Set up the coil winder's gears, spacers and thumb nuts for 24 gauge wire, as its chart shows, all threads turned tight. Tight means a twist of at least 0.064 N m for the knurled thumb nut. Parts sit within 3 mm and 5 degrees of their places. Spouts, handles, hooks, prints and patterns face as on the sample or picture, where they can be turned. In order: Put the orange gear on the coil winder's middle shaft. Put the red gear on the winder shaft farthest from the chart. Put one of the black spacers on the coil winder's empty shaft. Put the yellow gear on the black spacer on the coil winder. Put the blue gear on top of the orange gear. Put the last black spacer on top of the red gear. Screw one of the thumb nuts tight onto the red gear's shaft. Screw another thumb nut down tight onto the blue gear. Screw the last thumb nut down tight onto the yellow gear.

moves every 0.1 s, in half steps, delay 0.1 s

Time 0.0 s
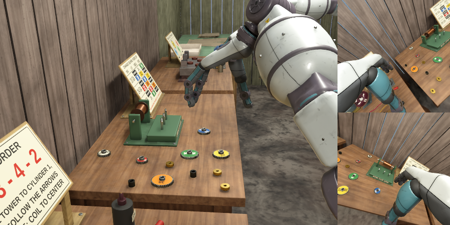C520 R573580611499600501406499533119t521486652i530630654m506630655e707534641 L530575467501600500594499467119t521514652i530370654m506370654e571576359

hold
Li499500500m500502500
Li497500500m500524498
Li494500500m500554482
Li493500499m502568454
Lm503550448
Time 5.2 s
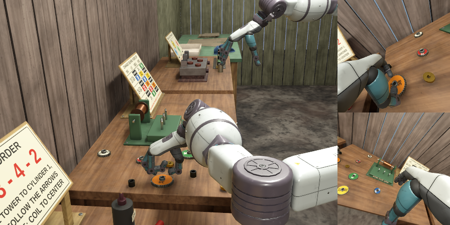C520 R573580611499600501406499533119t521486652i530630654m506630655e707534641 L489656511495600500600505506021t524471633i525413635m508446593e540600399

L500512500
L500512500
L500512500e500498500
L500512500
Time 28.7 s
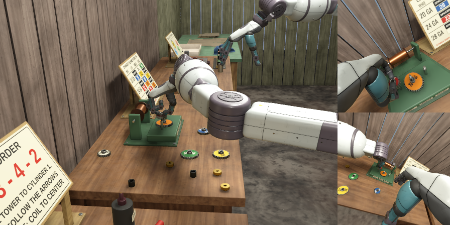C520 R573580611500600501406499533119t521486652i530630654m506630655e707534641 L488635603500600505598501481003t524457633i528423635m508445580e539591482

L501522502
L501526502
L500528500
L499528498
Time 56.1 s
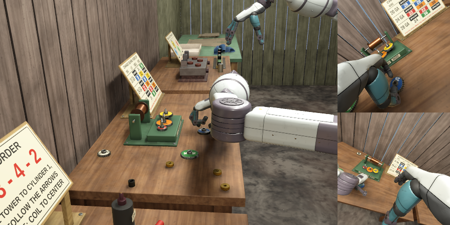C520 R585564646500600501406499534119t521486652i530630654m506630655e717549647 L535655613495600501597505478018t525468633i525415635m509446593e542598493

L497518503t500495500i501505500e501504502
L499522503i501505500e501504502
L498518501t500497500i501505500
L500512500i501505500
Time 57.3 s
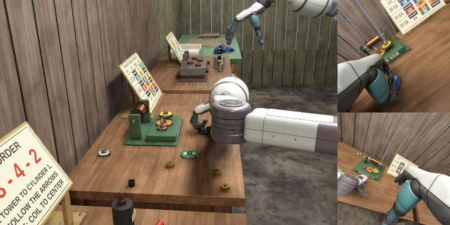C520 R585564646500600501406499534119t521486652i530630654m506630655e717549647 L534659613495600501597505478005t524458633i526421635m509446593e542599493

Lt501490495i502513494m500500497
Lt503482491i504520490m500501496
Lt503480490i504521489m500500496
Lm500500496
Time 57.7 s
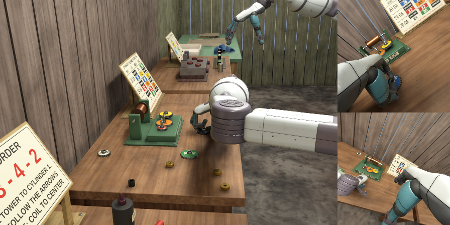C520 R585564646500600501406499534119t521486652i530630654m506630655e717549647 L534659613495600501597505478003t525458632i530423635m509446589e542599493

Lt502479489m500500496
Li499521488m500500496
Lm500500496
L500502500
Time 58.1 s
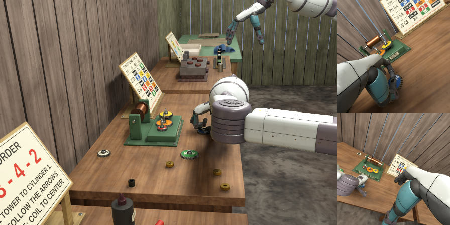C520 R585564646500600501406499534119t521486652i530630654m506630655e717549647 L534659613495600501597505478002t523457633i532424635m509446584e542599493

L500494500t505480489m500500496
L500484500
L496464501
L492446501500498500500m500499498
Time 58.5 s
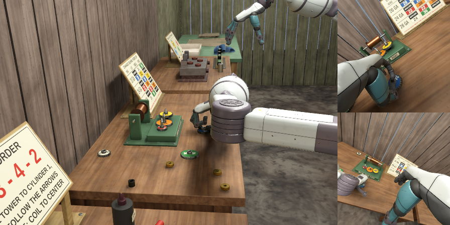C520 R585564646500600501406499534119t521486652i530630654m506630655e717549647 L534656613495600501597505478002t523457633i532424636m509446580e542598493

L479428501e502460499
L463422504500498500500e504452499
L439424507500496500500
L423438509t506479489i499521487m500499499
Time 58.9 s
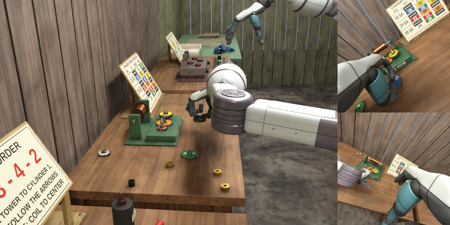C520 R585564646500600501406499534119t521486652i530630654m506630655e717549648 L526640614495600501598505480003t524457633i532424636m509445579e543590493

L408452509500496500500
L403462511500496500500e508482510
L401472512500496500500e511484520
L403476511501496502500i504520488e512494523
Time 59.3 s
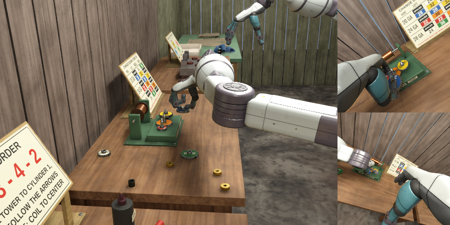C520 R585564646500600501406500534119t521486652i530630654m506630655e717549647 L506632616496600500598504483003t527458633i526424635m509444578e545586496

L413486510e511500522
L429498509503498503500e509504520
L454508507i500521487e506504511
L475514502e500510506
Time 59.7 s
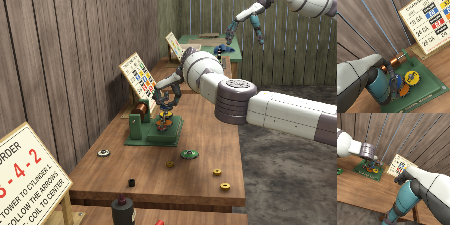C520 R585564646500600501406499534119t521486652i530630654m506630655e717549647 L491632618496600501599504484003t527457633i527424636m509444578e547587501

L492510501501500502500e499508504
L498504501i504520488e500504500
Le500498500
hold
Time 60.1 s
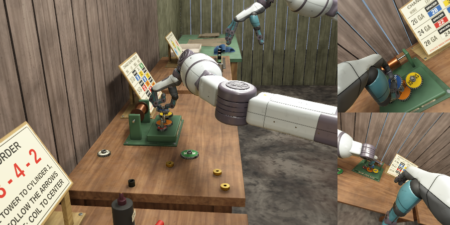C520 R585564646500600501406499534119t521486652i530630654m506630655e717549647 L490633618495600501599505484002t527457634i535424636m509444578e547588501

Li498521487
hold
hold
L500500500499502496500t503479487i504519489
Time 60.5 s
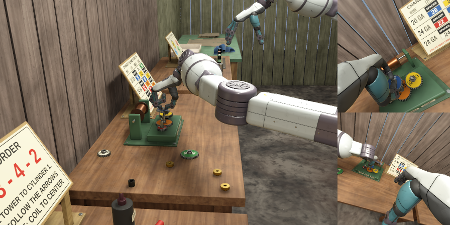C520 R585564646500600501406499534119t521486652i530630654m506630655e717549647 L490633618495600501599505484003t527457634i526424635m509444578e547588501

L501500497495504491500
L501500496492506488500
L498500494491506486500
L497504497494506489500
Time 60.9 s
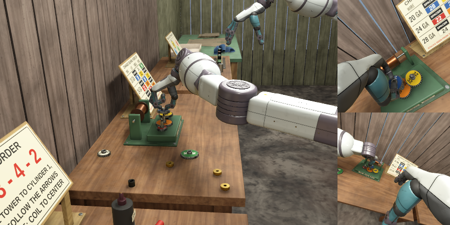C520 R585564646500600501406499534119t521486652i530630654m506630655e717549647 L490633617504600495598495480003t527457634i527424635m509444578e549588503

L499508498
L502510499
L500510500
L500516500
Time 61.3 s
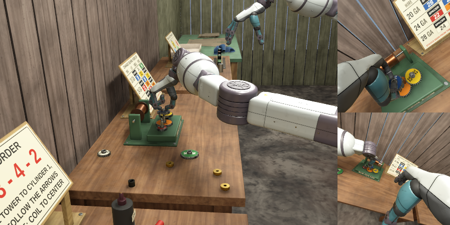C520 R585564646500600501406499534119t521486652i530630654m506630655e717549647 L490634616505600495598494479003t527457634i527424635m509444578e549589504

L500520500
L500516500
L499508498
L499508498
